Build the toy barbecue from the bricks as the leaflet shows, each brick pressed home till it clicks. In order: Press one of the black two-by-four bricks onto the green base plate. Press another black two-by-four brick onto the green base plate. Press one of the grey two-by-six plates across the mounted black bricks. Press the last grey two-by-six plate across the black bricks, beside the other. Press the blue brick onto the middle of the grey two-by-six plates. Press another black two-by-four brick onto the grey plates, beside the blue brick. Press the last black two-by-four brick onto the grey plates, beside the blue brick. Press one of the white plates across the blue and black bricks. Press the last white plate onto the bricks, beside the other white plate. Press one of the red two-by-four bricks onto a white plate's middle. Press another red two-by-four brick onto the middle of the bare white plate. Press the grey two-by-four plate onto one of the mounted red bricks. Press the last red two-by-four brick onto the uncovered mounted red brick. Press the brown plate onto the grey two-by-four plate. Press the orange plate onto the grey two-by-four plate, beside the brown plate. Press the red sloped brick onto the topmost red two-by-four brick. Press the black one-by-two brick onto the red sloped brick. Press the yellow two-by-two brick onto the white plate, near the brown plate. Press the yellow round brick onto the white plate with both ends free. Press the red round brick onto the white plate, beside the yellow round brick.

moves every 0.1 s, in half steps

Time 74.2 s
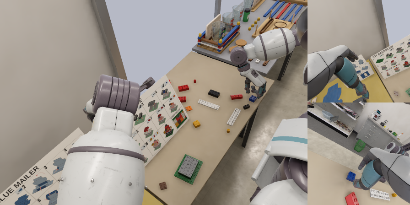C548 R611747476501600497569497428026t522526654i522590655m509554592e688653477 L449638352500600500577500436119t522514652i530370654m506370654e465618225

R511510511
hold
R500502500
hold
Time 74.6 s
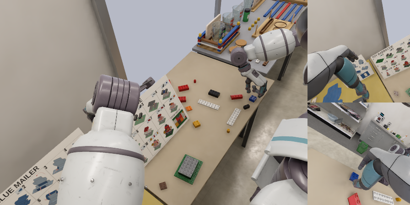C548 R612749478502600498572497430026t522526654i522590655m509554592e688653477 L449638352500600500577500436119t522514652i530370654m506370654e465618225

hold
R500508500
R500516500500502500500
R500524498500504500500
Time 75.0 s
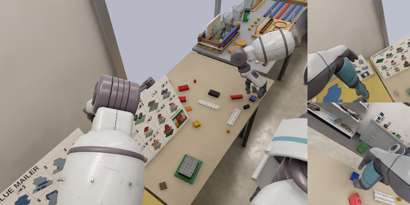C548 R612751478502600498571497430026t522526654i522590655m509554592e688654477 L449638352500600500577500436119t522514652i530370654m506370654e465618225

R498524498500504500500
R498524498500504500500
R500520500t499502500i500497500
R500516500t500505500i501494500
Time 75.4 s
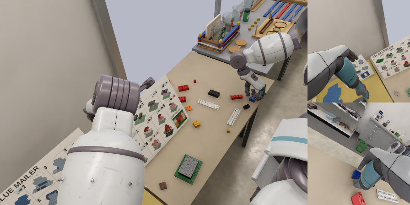C548 R612755477502600498569497428024t521527654i522589655m509554592e687657476 L449638352500600500577500436119t522514652i530370654m506370654e465618225

R500512500t500506500
Rt500506500i501494500e498496502
Rt500505500i501494500
Rt499505500i500494500
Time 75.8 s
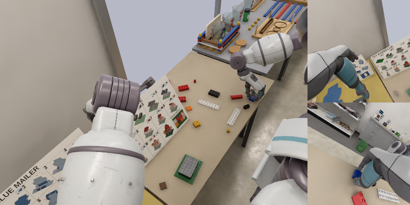C548 R612756477502600498569497428015t522533654i523582655m509554592e686657476 L449637352500600500577500436119t522514652i530370654m506370654e465618225

Rt500503499i500497499
Rt501510497i501491497m500500498
Rt502517495i503484495m500499496
Rt502519495i503482495
